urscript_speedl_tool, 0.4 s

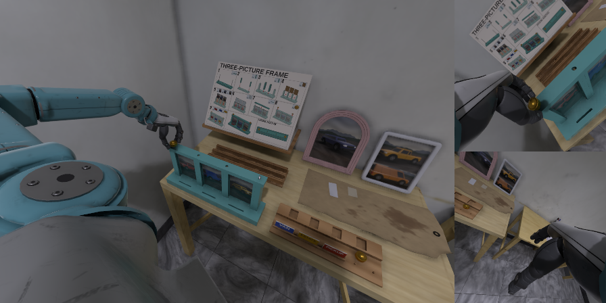R 468 321 -133, 0 100 0, 77 0 64, 96, tips 15 -12 123, 21 106 124, 4 106 125. L -205 413 556, -1 100 0, -56 0 -83, 32, tips 15 -23 125, 21 -70 125, 4 -70 125. Base. Head 51 39. Camera 604, 0 63 77, 100 0 0

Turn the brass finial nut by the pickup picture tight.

speedl(in_tool([0.000, 0.000, 0.000, 0.00, 0.00, 0.00]), a=5) # right
rq_move(0) # right
set_thumb([0.000, 0.000, 0.000]) # right
set_index([0.000, 0.000, 0.000]) # right
set_middle([0.000, 0.000, 0.000]) # right
speedl(in_tool([0.000, -0.001, 0.000, 0.00, 0.01, -1.24]), a=5) # left
rq_move(170) # left
set_thumb([0.000, 0.000, 0.000]) # left
set_index([0.000, 0.000, 0.000]) # left
set_middle([0.000, 0.000, 0.000]) # left
set_base([0.000, 0.000, 0.000])
set_head([0.00, 0.00])
